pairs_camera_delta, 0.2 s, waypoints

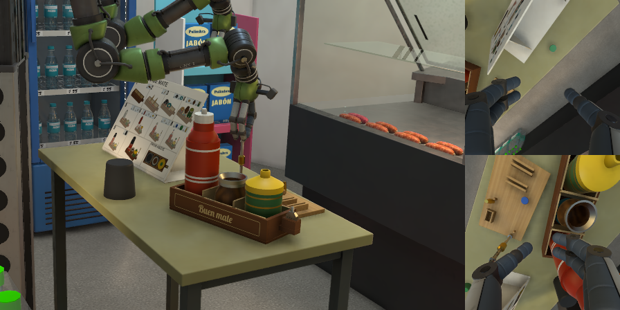R 29 -57 1860, -7 97 21, -40 17 -90, 28, tips 0 -23 145, 12 23 147, -12 22 146. L -34 -297 2188, -5 96 27, 35 -24 91, 64, tips 0 41 146, 12 -40 147, -12 -40 147. Base. Camera 666, 5 -96 -28

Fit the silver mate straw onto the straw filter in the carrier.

R: position x=+1 y=-20 z=+60 rotation rx=-0.9 ry=-0.7 rz=+0.6 grip=+1 thumb thumb_x=+0 thumb_y=-1 thumb_z=+0 index index_x=+0 index_y=-1 index_z=-1 middle middle_x=+0 middle_y=+0 middle_z=+0 | L: position x=+0 y=+0 z=+0 grip=+1 thumb thumb_x=+0 thumb_y=+0 thumb_z=+0 index index_x=+0 index_y=+0 index_z=+0 middle middle_x=+0 middle_y=+0 middle_z=+0 | base forward=+0 left=+0 turn_left=+0.0
